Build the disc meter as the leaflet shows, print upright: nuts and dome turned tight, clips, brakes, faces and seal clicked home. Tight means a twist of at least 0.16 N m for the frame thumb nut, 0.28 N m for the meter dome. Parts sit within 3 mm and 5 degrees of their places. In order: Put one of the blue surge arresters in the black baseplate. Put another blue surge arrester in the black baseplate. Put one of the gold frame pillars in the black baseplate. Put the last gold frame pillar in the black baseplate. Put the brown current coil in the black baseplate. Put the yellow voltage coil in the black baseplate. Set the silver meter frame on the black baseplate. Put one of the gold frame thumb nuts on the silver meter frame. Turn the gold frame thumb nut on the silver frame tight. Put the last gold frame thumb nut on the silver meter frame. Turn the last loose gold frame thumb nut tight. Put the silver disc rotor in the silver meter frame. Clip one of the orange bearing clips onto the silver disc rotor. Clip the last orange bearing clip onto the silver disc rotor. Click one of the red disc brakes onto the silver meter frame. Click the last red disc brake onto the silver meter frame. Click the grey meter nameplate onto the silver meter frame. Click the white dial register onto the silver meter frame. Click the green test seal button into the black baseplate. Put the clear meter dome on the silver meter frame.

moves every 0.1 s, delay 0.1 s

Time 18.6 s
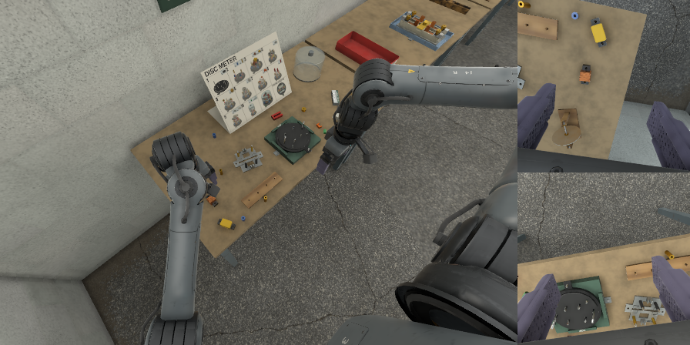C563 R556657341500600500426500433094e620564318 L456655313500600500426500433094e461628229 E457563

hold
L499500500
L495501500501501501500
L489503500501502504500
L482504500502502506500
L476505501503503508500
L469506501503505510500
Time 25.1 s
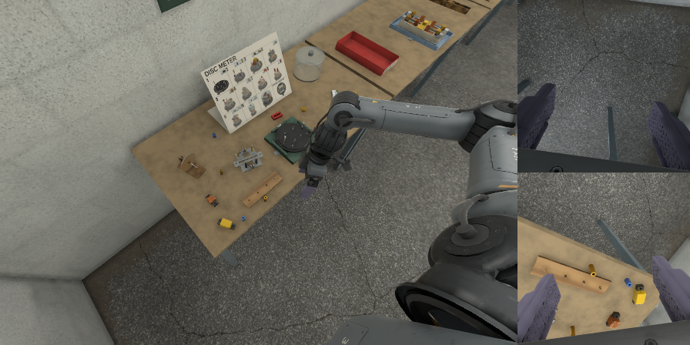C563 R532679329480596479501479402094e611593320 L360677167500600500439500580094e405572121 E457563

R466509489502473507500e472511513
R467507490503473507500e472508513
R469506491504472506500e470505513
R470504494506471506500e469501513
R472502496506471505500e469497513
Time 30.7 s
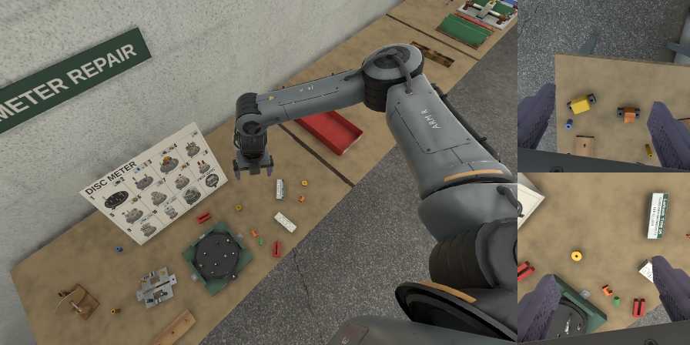C563 R494678339500600500599500514094e560576338 L360678167500600500439500580094e405573121 E457563

hold
hold
hold
hold
hold
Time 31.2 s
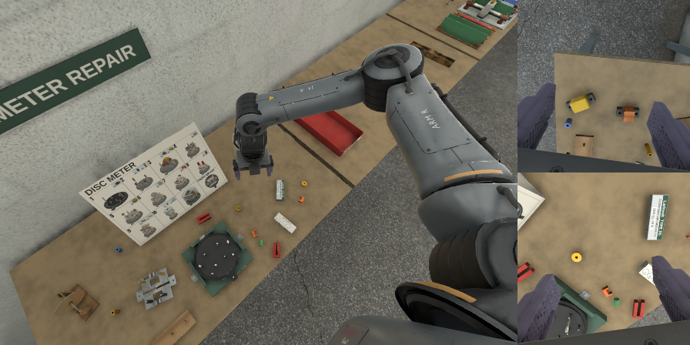C563 R494678339500600500599500514094e560576338 L359678167500600500439500580094e405573121 E457563

hold
R500503500e500504500 L500503500e500503500
R500511500e500511500 L500511500e500511500
R500519500e500518500 L500519500e500518500
R500523500e499522500 L501524500e500522501
R500525500e499523500 L500525500e499522501
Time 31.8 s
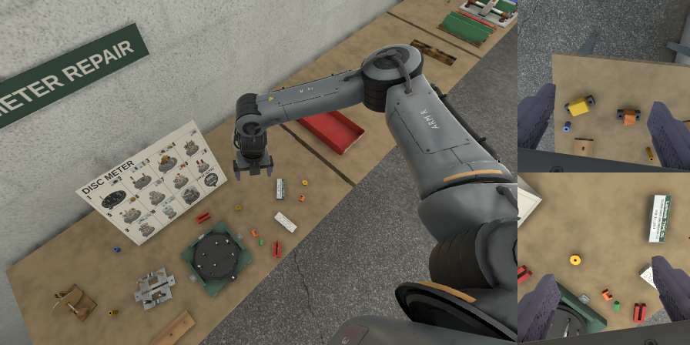C563 R494679339500600500599500514094e560578338 L360678167500600500439500580094e404574121 E457563

R500523500e500521500 L500522499e500521500
R500521500e500521500 L500520500e500521500
R500520500e501521500 L500521500e500521500
R500516500e501519500 L500517500e501520499
R500509500e501512500 L500509500e501513498
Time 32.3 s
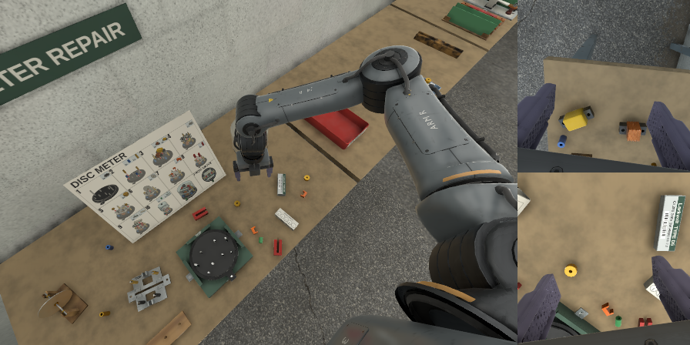C563 R494680339500600500599500514094e560577338 L360679167500600500439500580094e404573121 E457563

hold
hold
hold
hold
L500500500
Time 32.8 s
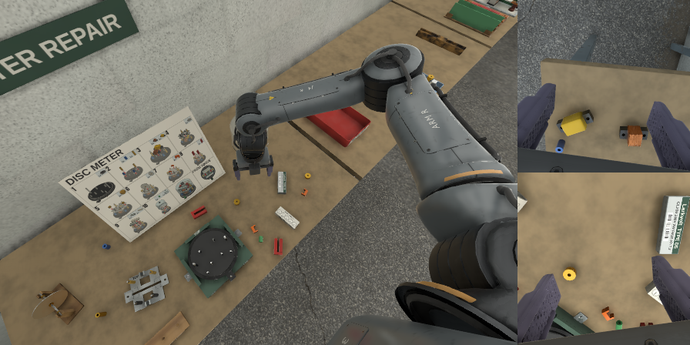C563 R494678339500600500599500514094e560576338 L360678167500600500439500580094e405573121 E457563

R500500500 E509501
E533502
E566504
E598506
E620507
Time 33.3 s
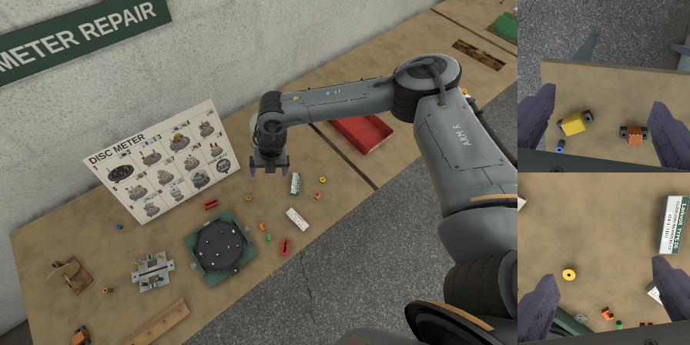C564 R519678337500600500600500491094e583576321 L348678201500600500460500591094e381572146 E471564

E628508
E619507
E596506
E561504
hold
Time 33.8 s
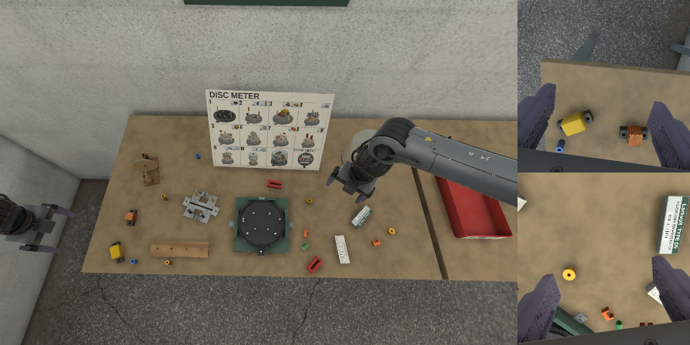C566 R571677311500600500579500439094e616575264 L353677288500600500515500599094e352572223 E503566

hold
hold
hold
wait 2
L511503494500500500460
L523506486500499500460
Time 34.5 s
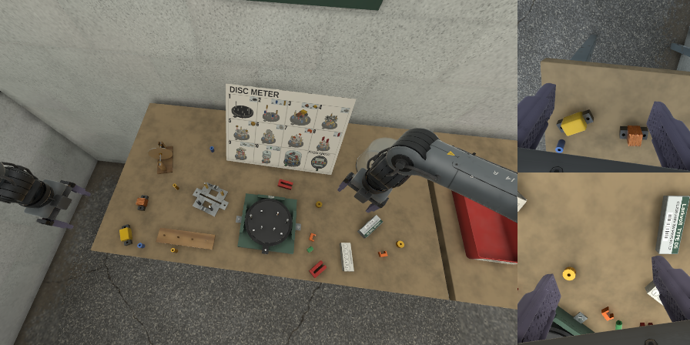C566 R576677306500600500575500434094e618575256 L357677297500600500521500598094e351572233 E507566

L536510478500498500460
L546513473500497500500
L551517471500497500500
L551521471499497499460
L546522473499497499468
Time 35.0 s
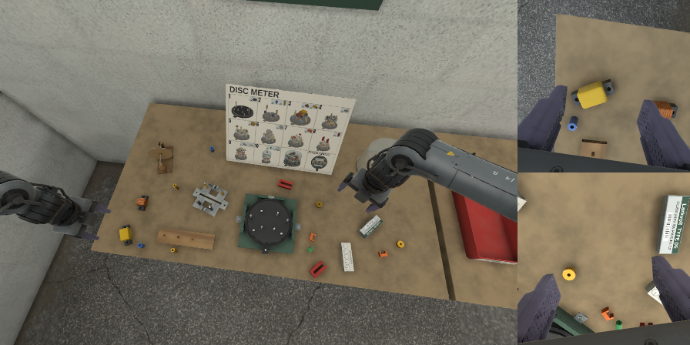C566 R575677306500600500575500434094e618575256 L378683285499600501517500598066e351571231 E507566

L540521477500497500500
L530516482500498500500
L520510489
L510505495
hold
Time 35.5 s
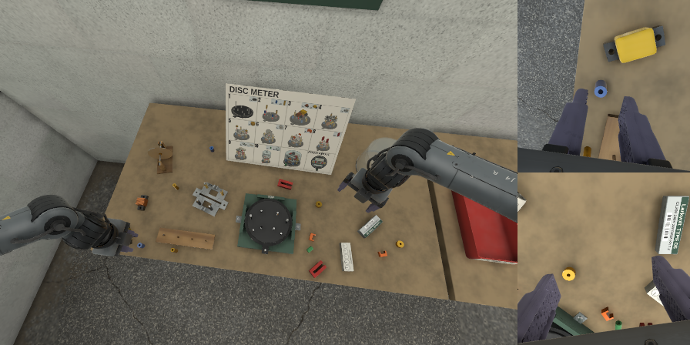C566 R576677306500600500575500434094e618575256 L398693274500600500513500599034e353579235 E507566

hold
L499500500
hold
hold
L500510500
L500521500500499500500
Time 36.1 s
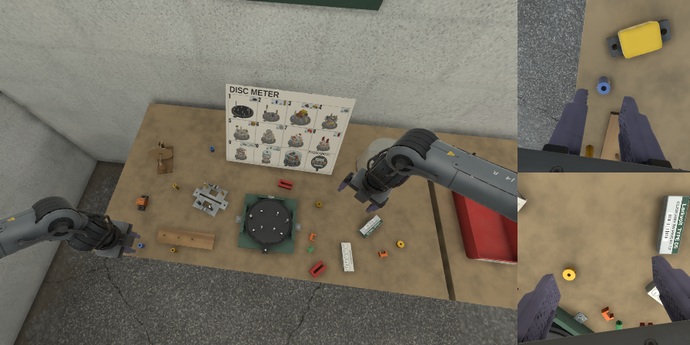C566 R575677306500600500575500434094e618575256 L398695274500600500513500599034e353580236 E507566

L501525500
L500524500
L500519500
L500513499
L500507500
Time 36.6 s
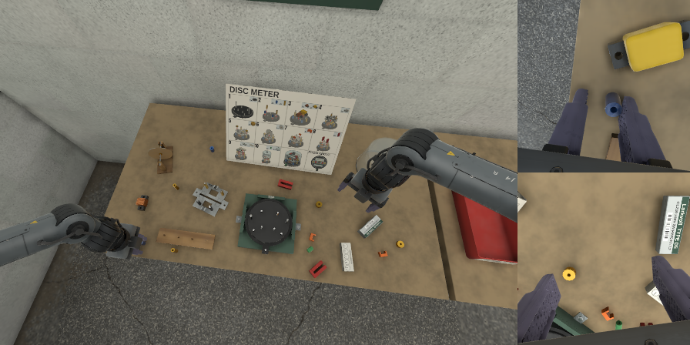C566 R576677306500600500575500434094e618575256 L398706274500600500512500599034e355586239 E507566

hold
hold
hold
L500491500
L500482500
